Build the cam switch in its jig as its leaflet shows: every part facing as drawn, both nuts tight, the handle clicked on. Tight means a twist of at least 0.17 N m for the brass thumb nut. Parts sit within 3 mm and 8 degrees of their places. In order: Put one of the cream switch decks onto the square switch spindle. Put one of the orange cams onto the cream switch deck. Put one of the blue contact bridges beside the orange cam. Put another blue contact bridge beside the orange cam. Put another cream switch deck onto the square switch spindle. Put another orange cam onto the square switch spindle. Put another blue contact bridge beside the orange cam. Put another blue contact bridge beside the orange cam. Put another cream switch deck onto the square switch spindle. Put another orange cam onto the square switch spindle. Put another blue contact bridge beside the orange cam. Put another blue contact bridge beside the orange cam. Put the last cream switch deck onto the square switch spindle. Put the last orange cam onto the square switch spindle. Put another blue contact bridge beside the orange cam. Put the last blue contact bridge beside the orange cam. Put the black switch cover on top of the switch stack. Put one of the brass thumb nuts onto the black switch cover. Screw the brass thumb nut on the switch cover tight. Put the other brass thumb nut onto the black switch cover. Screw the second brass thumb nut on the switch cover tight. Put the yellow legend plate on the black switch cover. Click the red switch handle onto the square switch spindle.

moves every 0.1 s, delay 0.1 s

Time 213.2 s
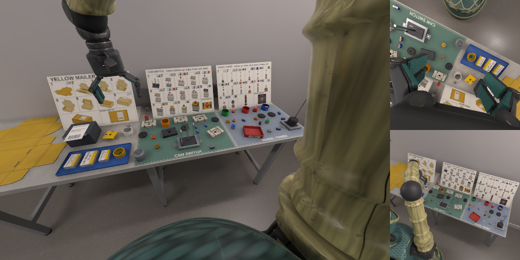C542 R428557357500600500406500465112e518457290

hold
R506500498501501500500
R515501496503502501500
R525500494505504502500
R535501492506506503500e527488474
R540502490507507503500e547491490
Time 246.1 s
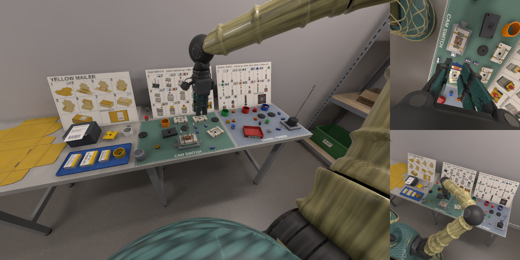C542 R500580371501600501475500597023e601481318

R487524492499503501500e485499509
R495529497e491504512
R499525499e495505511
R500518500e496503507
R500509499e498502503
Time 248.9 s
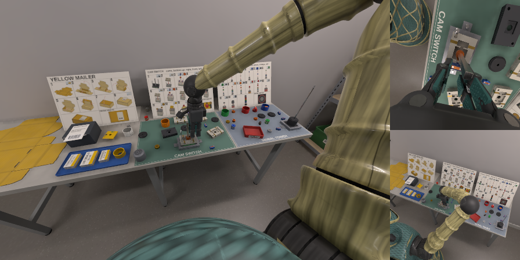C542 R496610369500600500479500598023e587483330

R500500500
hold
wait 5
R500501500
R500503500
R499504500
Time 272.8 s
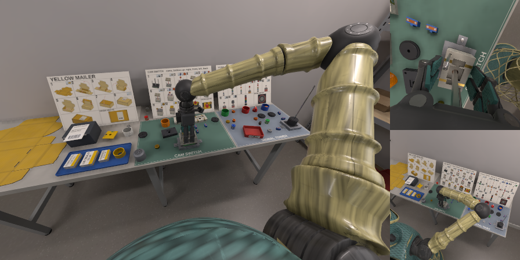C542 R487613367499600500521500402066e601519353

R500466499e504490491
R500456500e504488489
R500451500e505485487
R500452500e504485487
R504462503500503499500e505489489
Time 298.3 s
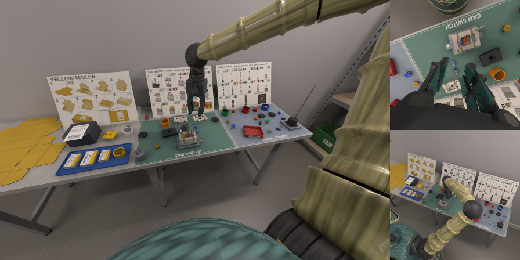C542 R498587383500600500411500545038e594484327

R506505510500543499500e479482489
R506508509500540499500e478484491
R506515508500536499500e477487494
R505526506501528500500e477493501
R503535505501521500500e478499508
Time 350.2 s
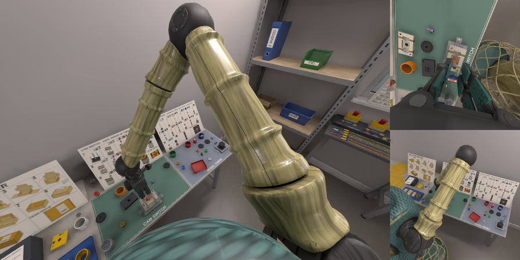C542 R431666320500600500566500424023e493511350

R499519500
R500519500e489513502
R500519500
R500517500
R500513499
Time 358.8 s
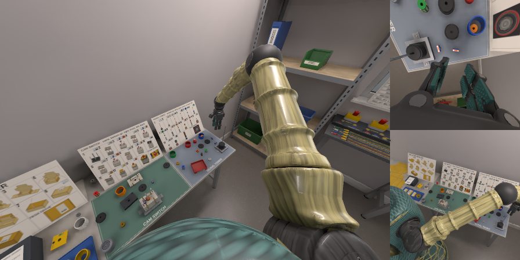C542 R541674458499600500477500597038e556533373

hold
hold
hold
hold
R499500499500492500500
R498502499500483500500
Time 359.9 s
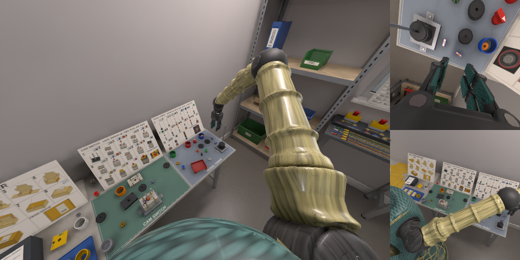C542 R539677457500600500423500564038e563536373

R496505497500456500500e519512501
R495505498500456500500e518512500
R495505498500456500500
R495505497500455500500
R495505497500455500500
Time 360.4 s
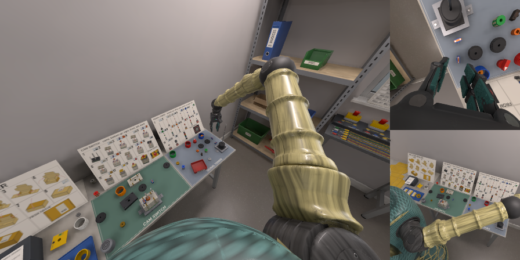C542 R537680456500600500401500483038e573542373

R495505497500456501500
R495505497499456501500e516515500
R496505497500456500500e514514500
R495505498500455500500e512514500
R495505498500455500500
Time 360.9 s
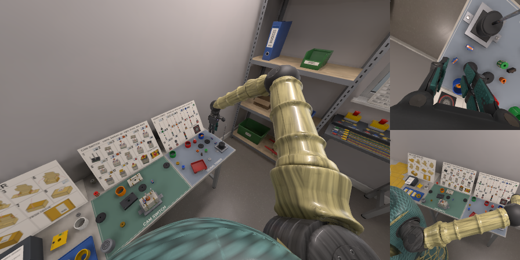C542 R534683455500600500448500414038e580549373

R495505498500456501500
R495505498500459501500
R496506497500463500500
R497509498500470500500e506513500
R497514499500478500500
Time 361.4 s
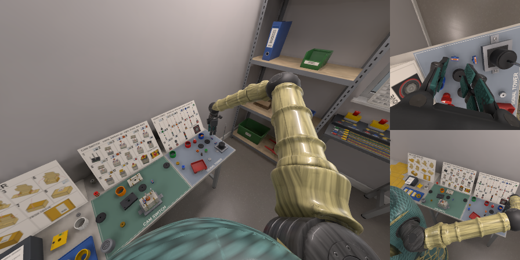C542 R532686454500600500524499403038e584556374

R499517499500487500500
R499514500501494501500
R499509499
R500502499500500500500
R500499499
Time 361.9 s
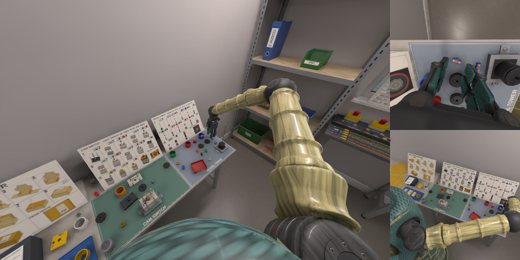C542 R531693454500600500541500409038e584562374

hold
hold
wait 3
R499499499500507500500
R500498499500516500500
R500498500500525500500
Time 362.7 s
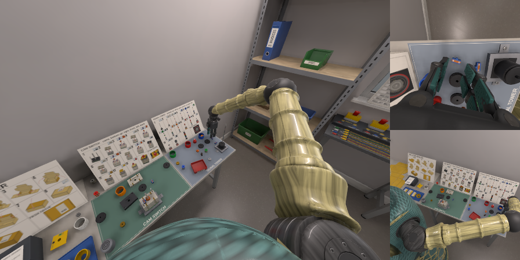C542 R531693454500600500536500407038e584562374

R499497500500532500500e493493501
R499497500500537499500
R499497500500541499500e490490501
R500497500500542500500
R500497500501542500500
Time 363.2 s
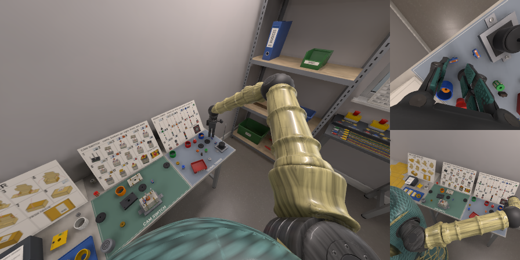C542 R532692454500600500474500403038e580557375

R500497500500542499500
R499497499500542499500e486490501
R499497500500542500500
R500497500500541500500
R500497500500541500500
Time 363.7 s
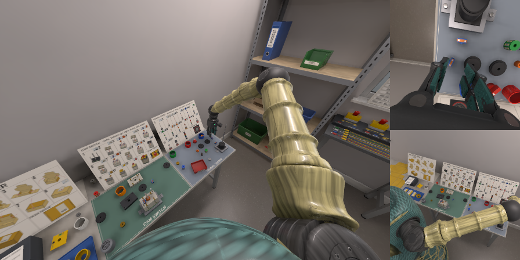C542 R532691454500600500412500452038e573551376

R500497500500542499500e484491501
R500496500500542499500
R500497500500542500500
R500497499500542500500
R500497500500541499500
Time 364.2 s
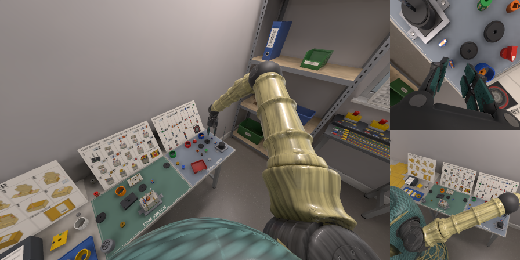C542 R532690454500600500405500531038e563546376

R499497500501538499500
R499498500501536500500e485495500
R500500500500530500500
R501504500500523500500
R500509499500514500500
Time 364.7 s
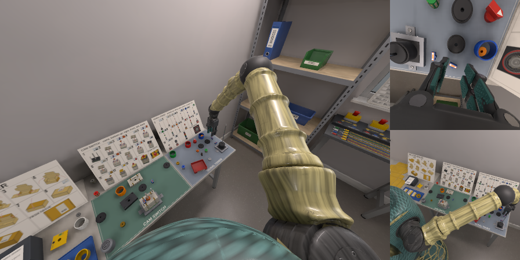C542 R532689454500600500448500585038e553542377

R499511499500507500500
R500507499500503500500
hold
hold
R500499500
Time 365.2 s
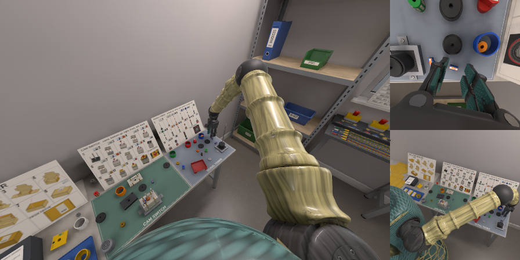C542 R532693454500600500461500592038e551545377

hold
hold
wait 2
R499506499500500499493
R499513499
R499517499
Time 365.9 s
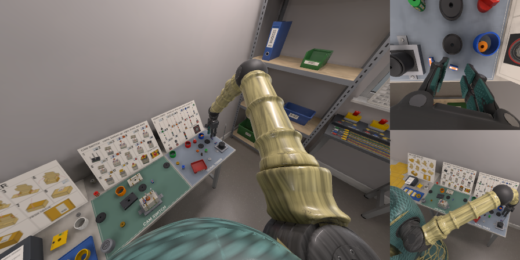C542 R532694454500600500461500592037e550546378

R499517500
R500515499
R500511499
R499505500
hold
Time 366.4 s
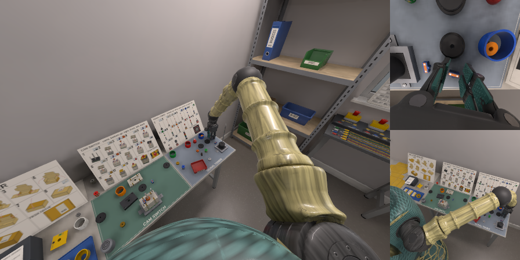C542 R532702454501600500461501592031e549553379

R499501499500500500483
hold
hold
hold
hold
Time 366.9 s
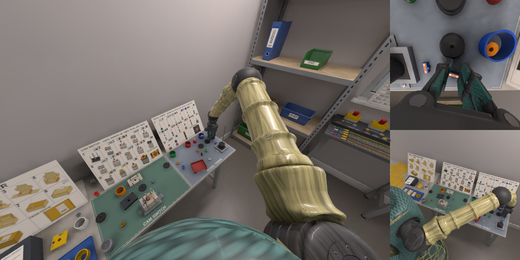C542 R532702454501600499461501592023e549553379

hold
R499491500
R499478500
R499461499500499500500e508469492
R498450496500498500500
R492447489500492500500
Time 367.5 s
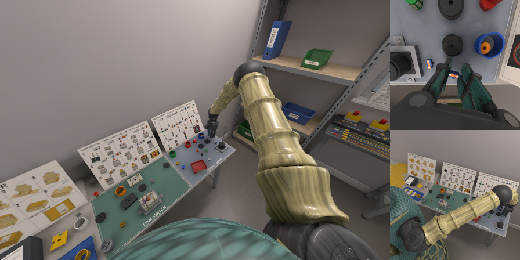C542 R531693453500600500460500592023e550545377

R484452479499484500500
R475465467499475500500
R468477458499467500500e502468486
R465487452499463500500e500474488
R464492451499462500500e497479490
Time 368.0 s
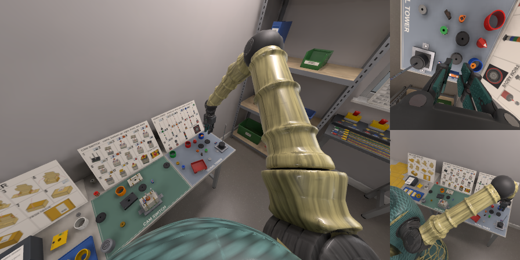C542 R521672440500600501429500571023e552522369

R463494451499462500500e494482491
R463494451499463500500e493484491
R464494451499463500500e492486492
R464494451499462500500e490487492
R464494451499462500500e489489493
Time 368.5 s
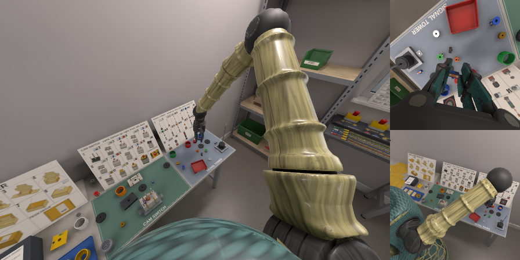C542 R502668413501600501400500506023e547511363

R464495451499462500500
R464494451499463501500
R464494451499463501500
R465494452499463500500e484494495
R465494451499463500500e484496496
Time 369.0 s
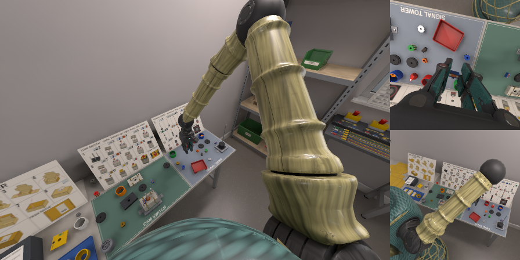C542 R482665386500600500421501438023e537505359

R465494452499463501500e482497495
R464494451499462501500e480498495
R464494451500463500500e479500496
R464495451500463500500e477501497
R465495451499463501500
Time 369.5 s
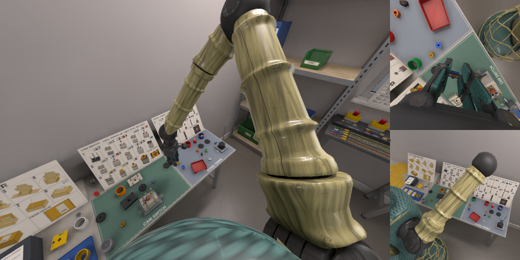C542 R462661360501600501482501402023e525502356

R465494452499463501500
R466494453499464500500
R468496457499467500500e477508498
R474503465499473501500e478511500
R482512473499480501500e476514501
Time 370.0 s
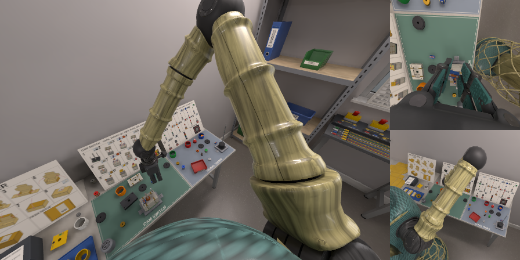C542 R443659334501600501549500413023e510504353

R490523485499489501500e476517502
R496530494500496500500e476519503
R499527499500499500500e481516502
R500519500e486511500
R501509500e494505500
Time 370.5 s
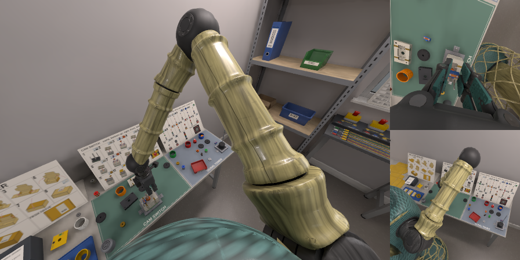C542 R438671326501600500566499425023e498513354

hold
hold
hold
hold
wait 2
R499506500
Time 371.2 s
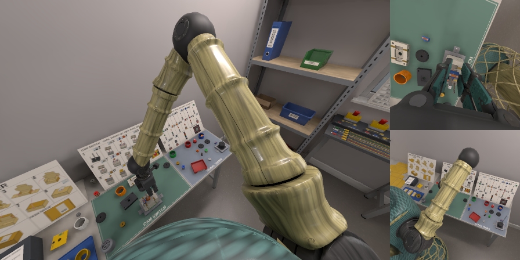C542 R438673326500600500566500425023e496514354

R499512501
R500515501
R500515501
R500513500
R500510499
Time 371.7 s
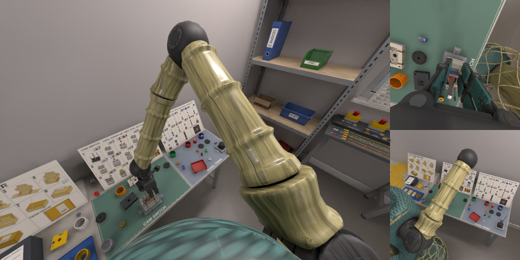C542 R437680326500600500566499425023e492518354

R500506500
hold
hold
hold
hold
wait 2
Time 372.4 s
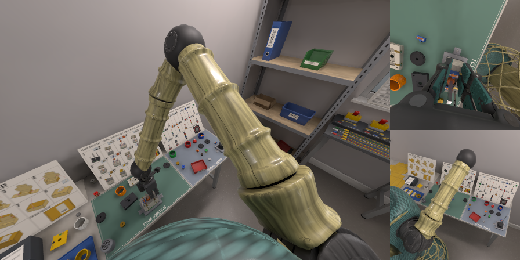C542 R437682326500600500566500425023e489520354

R500501499
R500502499
R499503500e500504502
R499504500e499505502
R500503500e498503501
Re499500500
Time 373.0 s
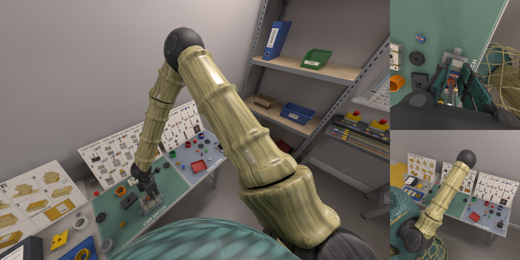C542 R437684326500600500566500425023e489521354

hold
hold
R500501500
R500503500
hold
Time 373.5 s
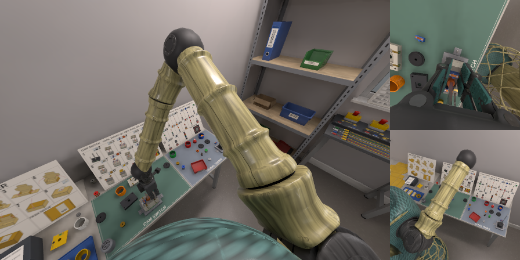C542 R437684326500600500566500425023e488522354

R500502499
hold
hold
R500500500
hold
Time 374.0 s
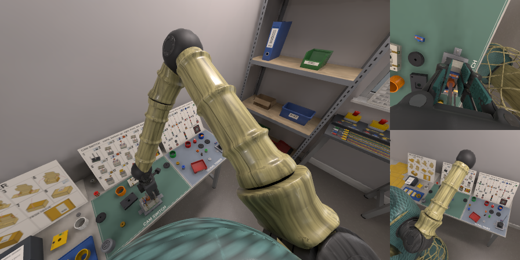C542 R437685326500600500566500425023e488522354

hold
hold
R500500500500500500514
R500500500500500500508
hold
hold
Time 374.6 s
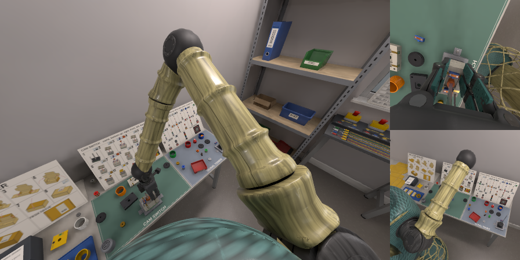C542 R437685326500600500566500425031e488522354

hold
hold
R500490499
R500478499
R500465500e523476498
R499458501e530474499
